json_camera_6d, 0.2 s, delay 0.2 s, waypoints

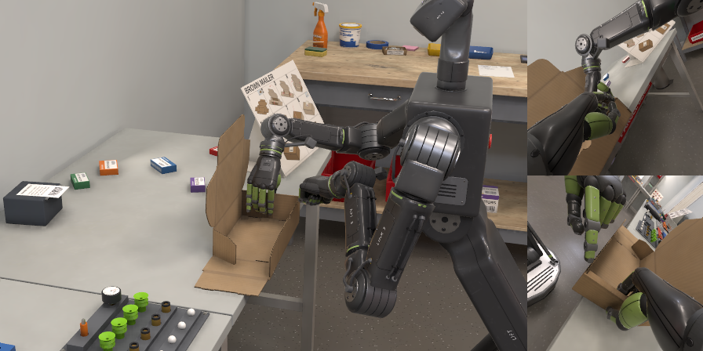R 14 90 2029, -3 93 37, -25 35 -90, 4, tips 16 31 123, 21 50 125, 5 51 124, -12 51 122, -28 90 109. L 127 90 1936, -23 77 59, 54 61 -58, 0, tips 33 -78 95, 26 -113 120, 5 -40 64, -10 -38 59, -22 -37 54. Base. Camera 1704, 1 -93 -36
{"right": {"position": [0.014, 0.090, 2.029], "rotation": [0.968, 0.123, -0.220, -0.250, 0.350, -0.903], "gripper": 0.004, "thumb": [0.016, 0.031, 0.123], "index": [0.021, 0.050, 0.125], "middle": [0.005, 0.051, 0.124], "ring": [-0.012, 0.051, 0.122], "little": [-0.028, 0.090, 0.109]}, "left": {"position": [0.127, 0.090, 1.936], "rotation": [0.809, -0.187, 0.557, 0.542, 0.605, -0.583], "gripper": 0.000, "thumb": [0.033, -0.078, 0.095], "index": [0.026, -0.113, 0.120], "middle": [0.005, -0.040, 0.064], "ring": [-0.010, -0.038, 0.059], "little": [-0.022, -0.037, 0.054]}, "base": [0.000, 0.000, 0.000]}

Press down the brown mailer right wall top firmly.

{"right": {"position": [0.014, 0.096, 2.033], "rotation": [0.968, 0.117, -0.222, -0.250, 0.354, -0.901], "gripper": 0.000, "thumb": [0.017, 0.045, 0.118], "index": [0.020, 0.038, 0.121], "middle": [0.005, 0.047, 0.123], "ring": [-0.012, 0.049, 0.120], "little": [-0.028, 0.090, 0.109]}, "left": {"position": [0.083, 0.077, 1.950], "rotation": [0.820, -0.183, 0.542, 0.551, 0.508, -0.662], "gripper": 0.000, "thumb": [0.033, -0.078, 0.094], "index": [0.028, -0.111, 0.121], "middle": [0.005, -0.039, 0.064], "ring": [-0.010, -0.038, 0.059], "little": [-0.021, -0.037, 0.054]}, "base": [0.000, 0.000, 0.000]}
